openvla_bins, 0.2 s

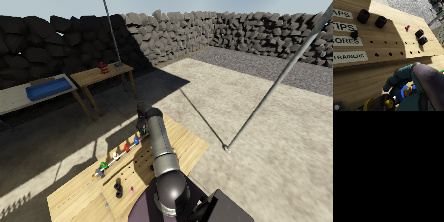R -201 185 1000, 0 74 68, -3 68 -74, 43, tips 16 18 124, 23 75 125, 6 76 125, -10 40 66, -21 39 60. Base. Camera 886, 0 -74 -68

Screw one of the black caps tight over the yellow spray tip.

128 128 128 128 128 128 90 127 132 128 128 124 128 128 123 128 128 128 128 128 128 128 128 128 128
